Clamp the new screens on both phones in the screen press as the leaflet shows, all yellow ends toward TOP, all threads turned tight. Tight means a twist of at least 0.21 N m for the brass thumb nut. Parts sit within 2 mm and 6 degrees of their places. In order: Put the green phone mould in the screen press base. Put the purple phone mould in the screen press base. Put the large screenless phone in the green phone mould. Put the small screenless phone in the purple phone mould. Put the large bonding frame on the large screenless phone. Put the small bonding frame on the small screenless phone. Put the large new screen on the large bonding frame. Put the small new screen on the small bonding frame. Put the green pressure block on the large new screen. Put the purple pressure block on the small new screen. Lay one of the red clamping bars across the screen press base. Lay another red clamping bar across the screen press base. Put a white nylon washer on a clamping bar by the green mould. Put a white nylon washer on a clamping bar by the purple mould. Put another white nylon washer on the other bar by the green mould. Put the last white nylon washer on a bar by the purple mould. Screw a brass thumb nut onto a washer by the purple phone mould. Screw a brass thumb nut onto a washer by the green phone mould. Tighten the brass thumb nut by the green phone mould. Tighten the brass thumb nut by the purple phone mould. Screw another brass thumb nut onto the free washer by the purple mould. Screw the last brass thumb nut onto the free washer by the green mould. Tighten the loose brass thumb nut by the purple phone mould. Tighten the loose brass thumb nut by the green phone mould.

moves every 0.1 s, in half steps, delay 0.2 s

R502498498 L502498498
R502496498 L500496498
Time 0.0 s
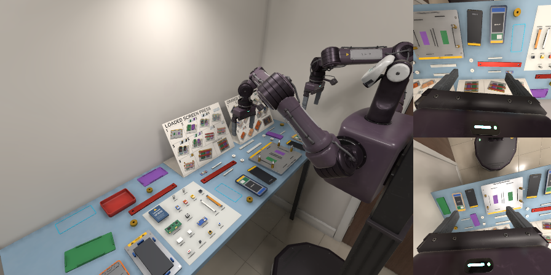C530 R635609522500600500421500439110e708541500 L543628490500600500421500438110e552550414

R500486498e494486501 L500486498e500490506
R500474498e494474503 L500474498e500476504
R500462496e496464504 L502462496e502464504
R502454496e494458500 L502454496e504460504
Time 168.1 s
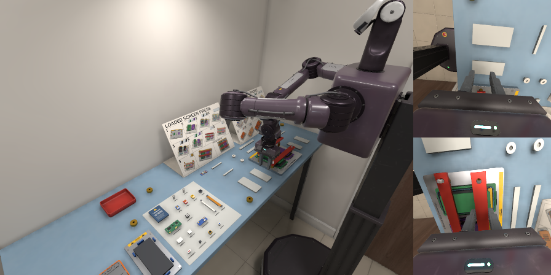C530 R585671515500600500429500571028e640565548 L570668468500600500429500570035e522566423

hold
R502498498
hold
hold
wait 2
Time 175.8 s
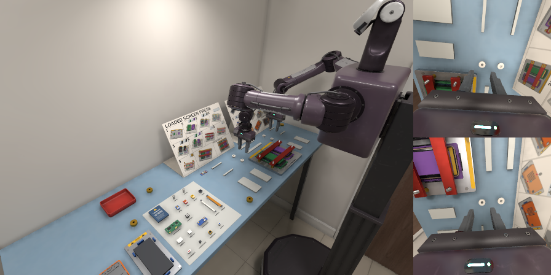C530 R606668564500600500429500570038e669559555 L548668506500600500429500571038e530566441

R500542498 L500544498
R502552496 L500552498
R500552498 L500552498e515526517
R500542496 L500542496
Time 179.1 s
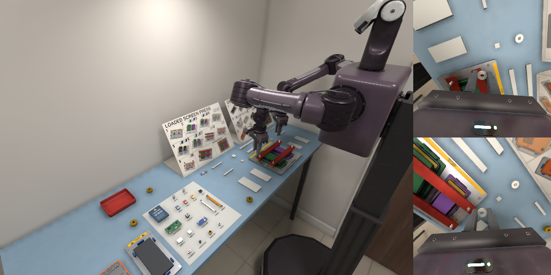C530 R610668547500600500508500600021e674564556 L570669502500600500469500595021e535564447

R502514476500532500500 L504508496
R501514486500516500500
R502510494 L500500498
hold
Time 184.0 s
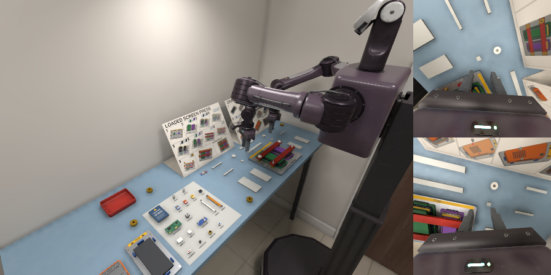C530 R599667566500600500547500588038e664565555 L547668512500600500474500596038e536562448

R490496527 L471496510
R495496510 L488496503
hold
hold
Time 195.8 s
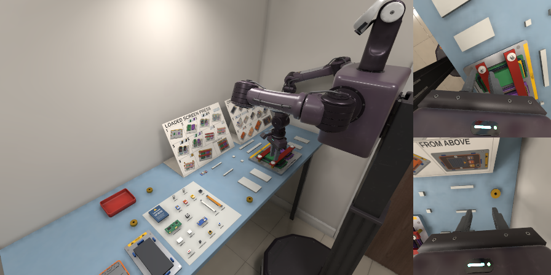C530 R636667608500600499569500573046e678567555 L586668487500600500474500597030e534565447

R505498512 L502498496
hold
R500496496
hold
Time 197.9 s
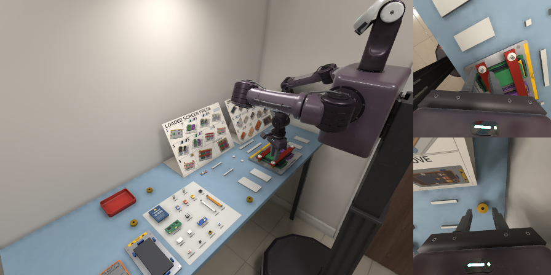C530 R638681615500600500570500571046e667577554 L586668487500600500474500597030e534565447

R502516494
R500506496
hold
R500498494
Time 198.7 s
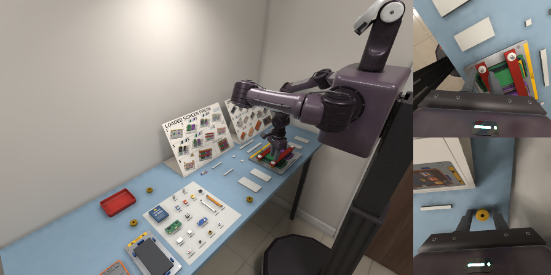C530 R638687616500600500570500571046e664581553 L586668487500600500474500597030e534565447

hold
hold
hold
hold
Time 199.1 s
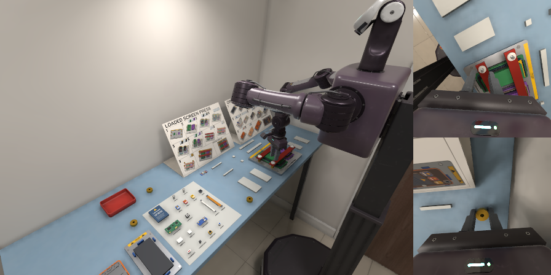C530 R638687616500600501570500571028e664581553 L586668487500600500474500597030e534565447

R501496492500500500492
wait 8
R502496494
hold
hold
hold
hold
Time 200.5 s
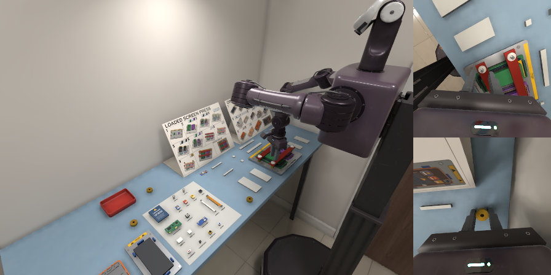C530 R638687615500600500570500571028e665581553 L586668487500600500474500597030e534565447

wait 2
R502484494 L493500489500500500516
R502468494 L482500478
R501448492 L467498461
R499434486500496500500 L452498446
R496430472500484500500e535448509 L439498435e460482430
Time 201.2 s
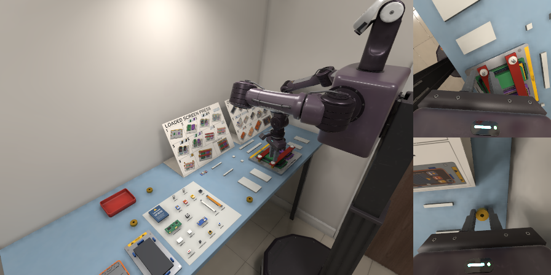C530 R638681615500600501570500571028e669576554 L582668483500600500474500597040e531564442

R492438455498472500500 L430500426e461480416
R486458433498456500500 L428500422e464482405
R481476414500440500500 L428498424
R478488404500432500500 L430498424
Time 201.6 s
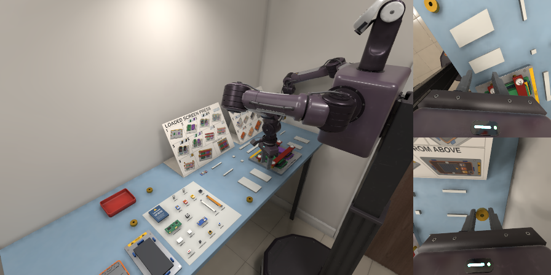C530 R636668606500600500553500585028e681565555 L568668467500600500474500597046e522560423

R478496398500428500500 L430500424e486508380
R477500396498426500500 L430500424e497522369
R475498396498426500500 L430500424e508522374
R474498398500426500500 L436500430e517510395
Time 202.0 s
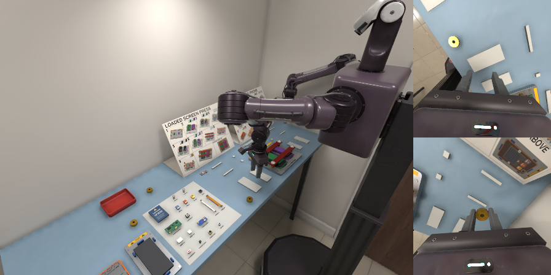C530 R631667584500600500500500600028e689561554 L552668451500600500474500597046e519561395

R476500398500426500500 L446500443e521508417
R476500398500426500500e488504503 L463500461e515508445
R476500398498426498500 L478500474e511508467
R478500398498426498500
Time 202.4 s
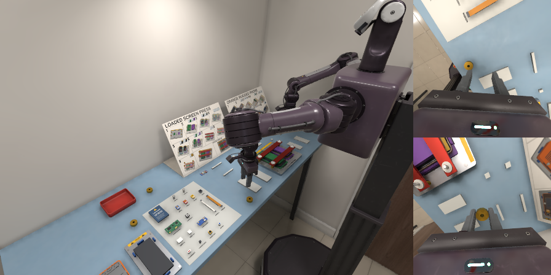C530 R625667562500600501445499584028e689560554 L540668438500600500474500597046e523564375

R478498400500428500500 L498500496
R479498410500436502500
R484500424498446500500
R489500445498460500500
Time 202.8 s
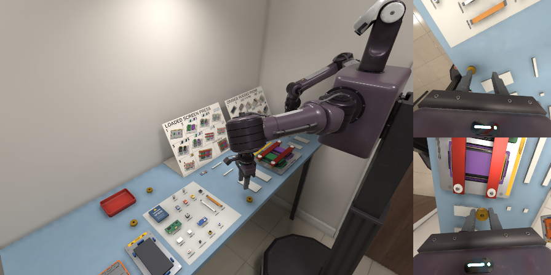C530 R620667540500600501410500543028e682561555 L538668437500600500474500597046e524564373

R493498467500476500500 L502498500
R497498486500490500500
hold
hold
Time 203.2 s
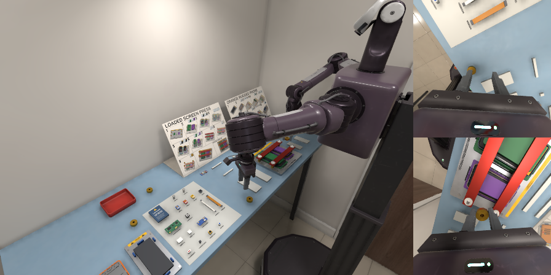C530 R618667532500600500403500523028e677561555 L538668437500600500474500597046e524564373

hold
hold
hold
R502500502 L502498500
R504500504
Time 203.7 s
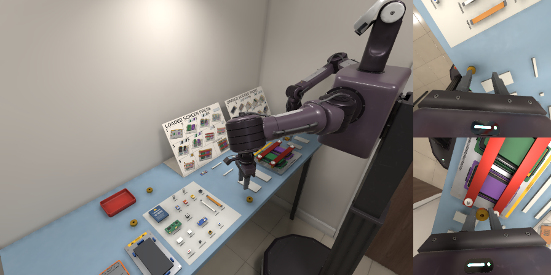C530 R618667532500600500403500523028e677561555 L538668437500600500474500597046e524564373

R504500502
hold
hold
B499500500
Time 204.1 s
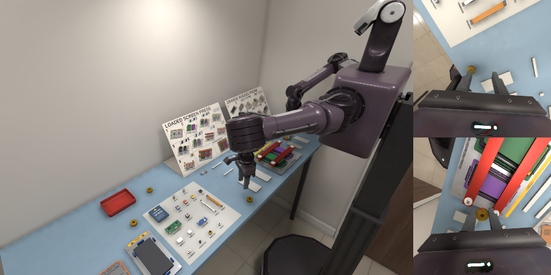C530 R618668533500600500403500523028e678561555 L538668437500600500474500597046e524564373

B491500500
B479499501
B472498501
B477499501
hold
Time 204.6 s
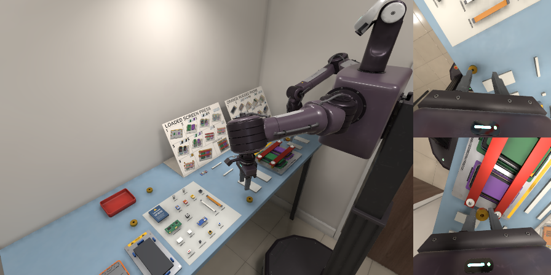C530 R621668529501600500403501523028e683561550 L542668434500600500474500597046e530564367

hold
hold
hold
hold
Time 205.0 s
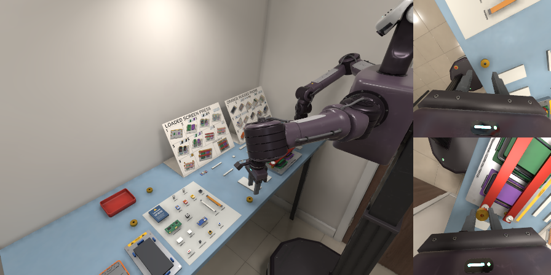C530 R626667525500600501403500523028e684561548 L546667429500600500474500596046e531564366

hold
hold
hold
hold
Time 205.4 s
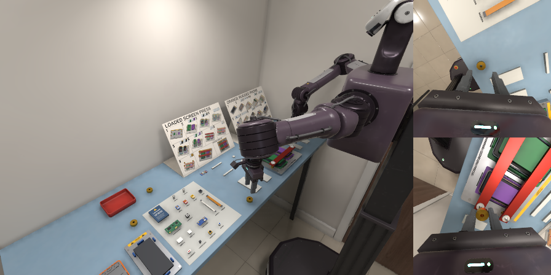C530 R625667526500600500403500523028e685561549 L546668430500600500474500597046e531564366

hold
hold
L504498496
hold
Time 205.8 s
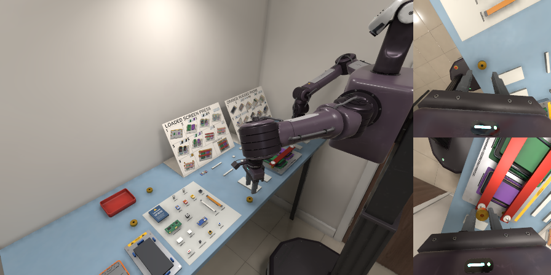C530 R625668526501600500403500523028e684561549 L546668430500600500474500597046e531564366

hold
hold
hold
L502508500
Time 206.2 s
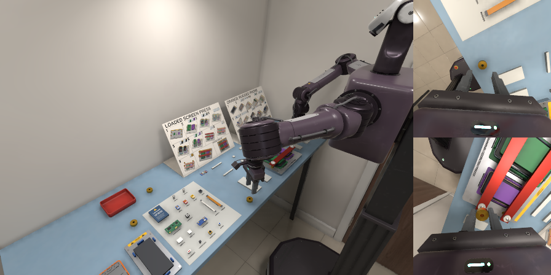C530 R625667526500600500403500523028e685561549 L546668430500600500474500596046e531564366

L502518498
L502534498
L504548500
L502554500
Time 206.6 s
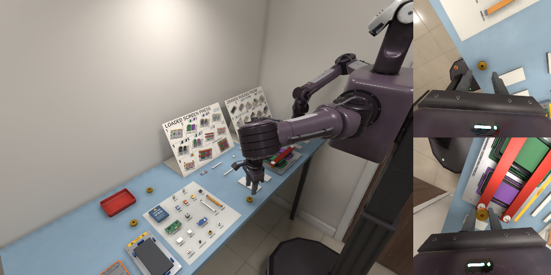C530 R625668526500600500403500523028e685561549 L546671430500600500474500596046e531566368

L502554500
L502546500
L502534498
L502518498
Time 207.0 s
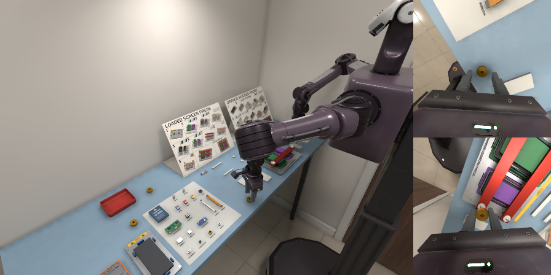C530 R625668526500600500403500523028e685561549 L546683430500600500474500597046e529570373

L502508498e502512502
Le502510498
hold
hold
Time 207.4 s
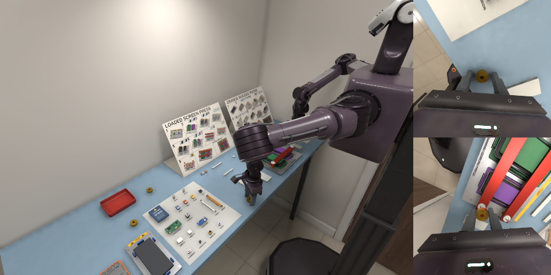C530 R625668526500600500403500523028e685561549 L546687430500600500474500597046e530572373

L502498500500500500475
hold
hold
hold
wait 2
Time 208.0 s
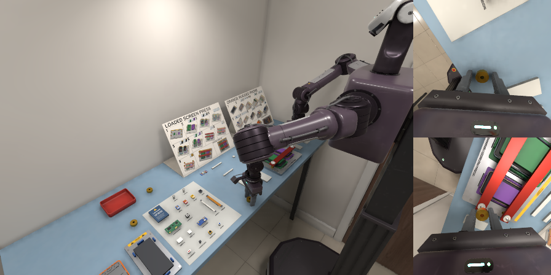C530 R625668526500600500403500523028e685561549 L546687430500600500474500597039e530573373

hold
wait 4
R496498506500502500500 L500488498
R487498513500504500500 L502472498
R476500524500506500500 L502452500
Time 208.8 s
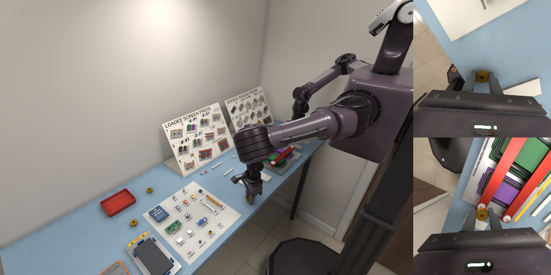C530 R625668526500600500403500523028e684561549 L546687430500600500474500597029e530572372

R465500535500510500500 L504438504500496500500
R456502543500512502500 L509434517500486500500
R456504545500512502500 L513440535500474500500
R465506537500510500500 L521458558498456500500
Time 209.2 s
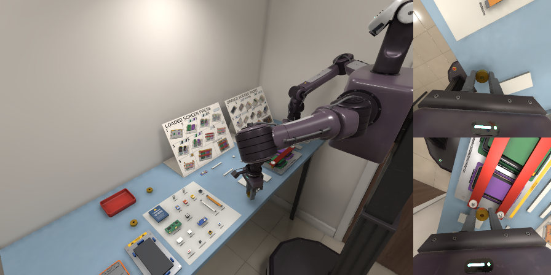C530 R618668533501600500404501529028e679561549 L547676431500600500471500596029e530568369

R476508526500506500500 L530476577498442500500e476500590
R487508515 L535490587500434500500e483504607
R498506506 L536496593500428500500
R502502500 L538498593500426500500
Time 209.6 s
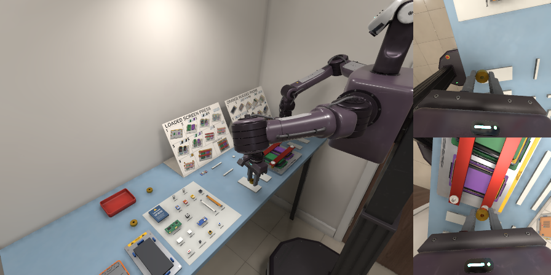C530 R611670540500600500406501535028e674562549 L551668445500600500439500579029e527568386

L538498595502424500500
R502498498500502500500 L536498595502424500500
L536498595500424500500e523504604
L536498595500426500500e531496605
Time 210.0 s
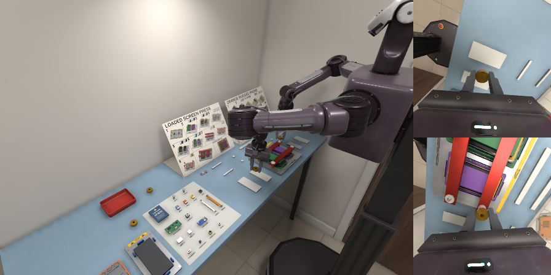C530 R610670541500600500406500535028e674562549 L559668467500600500406500533029e528573409

L534498595502426500500e536494595
L533500587502428500500e541500586
R500496496 L530502579502436500500e544510576
L525506562502450500500
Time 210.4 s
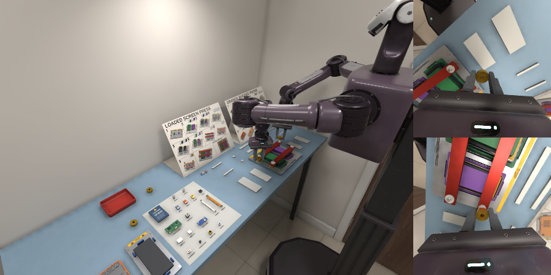C530 R611671541500600499407500536028e674563549 L567668489500600500403500476029e536572430

L516508544502464500500
L508508521500480500500
L501506506500492500500
L500502498502498500500
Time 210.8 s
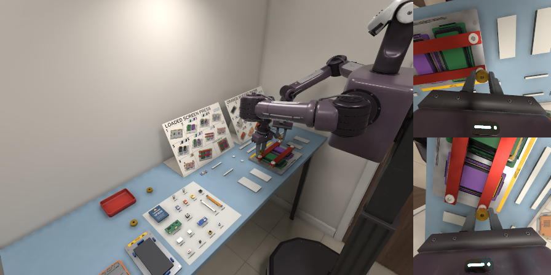C530 R611670541500600499407500536028e674562549 L572670502500600500417500445029e543575439

L500500496
hold
hold
hold
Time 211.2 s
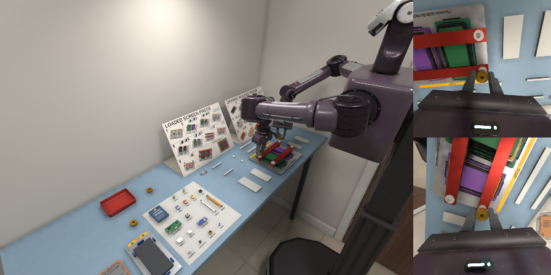C530 R610670541500600500407500536028e673562548 L572671502500600500418500443029e543576439

hold
R500498496
L499498494
hold
R500498496
hold
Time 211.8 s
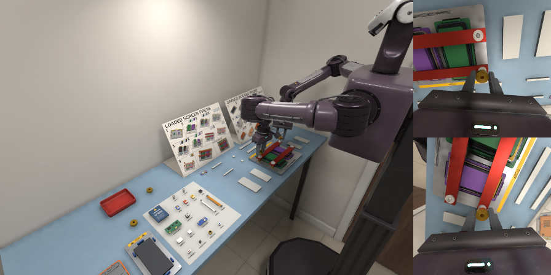C530 R610670541500600500407500536028e673562548 L572671502500600500418500443029e542576439

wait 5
R500500496 L502502496
R500504498 L502506496
R500508498 L500508496
R498508498 L500508498
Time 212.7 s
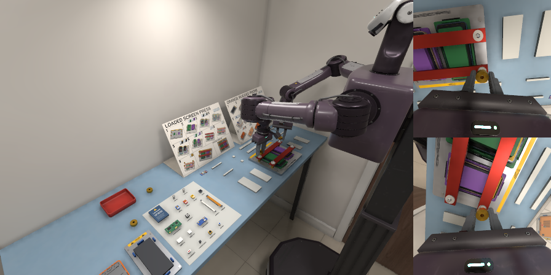C530 R610671540500600499407500536028e673563548 L572671502500600500418500443029e543576439

R498508496 L500508498
R500506496 L500506496
R500502498 L500504496
hold
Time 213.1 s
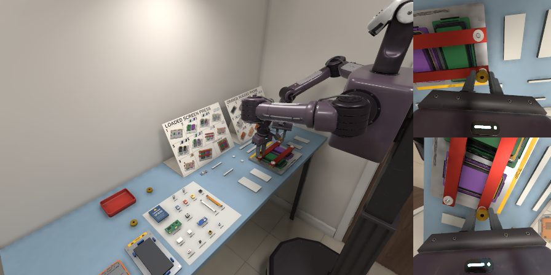C530 R610673540500600500407501536028e673564548 L572673502500600500418500443029e543577439

hold
hold
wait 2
R498500498500528500500 L500500498500528500500
R498500498500558500500 L500500498500558500500
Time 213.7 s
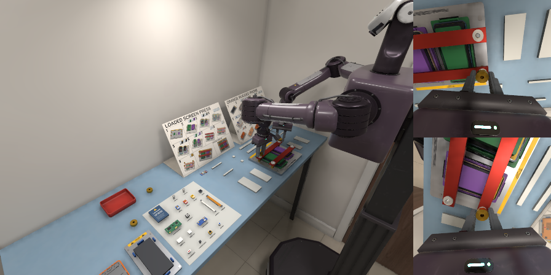C530 R610673540500600500407501536028e672564548 L572673502500600500418500443029e543577439

R498500500502582500500 L500500498500582500500e505476512
R498500500502600500500 L500500498500600500500
R498500500500606500500e502514500 L500500498500606500500
R500500500500608500500 L500500498500606500500e509468515
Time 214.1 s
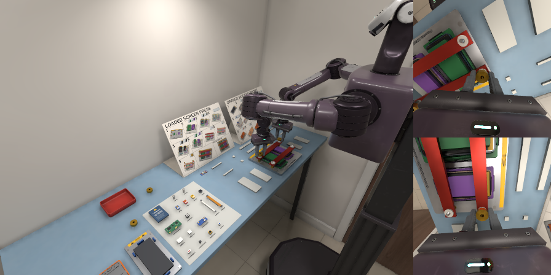C530 R610673541500600500443501582027e674567548 L572673502500600500400500500029e544573441

R500500500502608500500 L498500498500608500500
R500500500502608500504 L498500498500608500500
R500500498500608500500 L498500498500608500500e513470517
R502500498500608500500 L498500498500608500500
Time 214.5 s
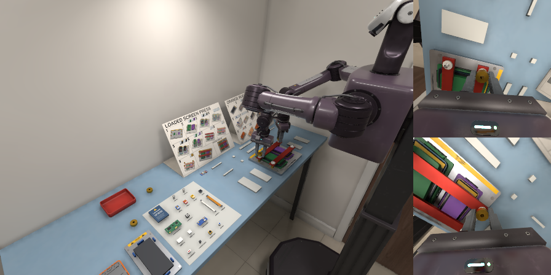C530 R610673541500600500512500599027e675569548 L572674502500600500425500566029e545567443

R502500498500608500500 L498500498502608500500e519464518
R502500498500608500500 L498500498502608500500
R502500496500608500500 L498500498502608502500e513482511
R502500496500608500500 L498500498502606502500e511492509
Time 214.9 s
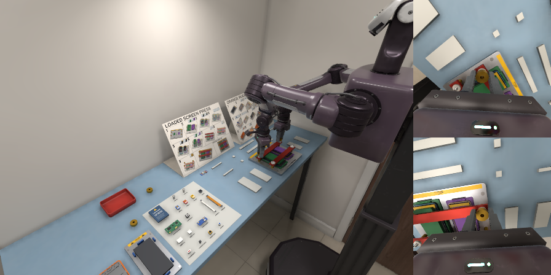C530 R610673541500600500587500549027e678574548 L572674502501600500509500600029e549558447

R502500496500608500500 L498500498500606500500e507496507
R500500496500608500500 L498500498500608500500e504506504
R500500494500606500500 L498500500502608500500e498512500
R500500494500606500500 L500500500502608500500e496510498
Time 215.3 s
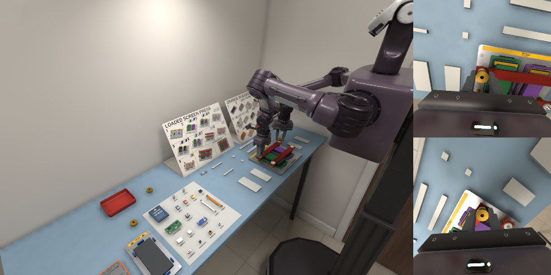C530 R611673541500600500595500469027e679578547 L572674502500600499580500561029e550556448

R500500494500608500500e496508498 L500500500502608500500e502504500
R499500494500608500500e492500499 L500500500500608500500e504502502
R499500494500608500500 L500500500500608500500e504504504
R499500494500608500500e492500499 L500500500500606498500e502504500
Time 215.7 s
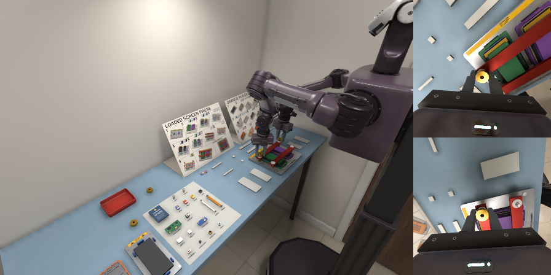C530 R611673541500600501541501409027e680580547 L572674502500600499598500482029e550556448

R499500494500608500500 L500500498502608498500e500502500
R496500496500608500500e494502500 L500500498502608500500e502502502
R496500496500608500500e492496501 L500500498500608500500e504504504
R496500496500604500500 L500500498500606500500e502502502
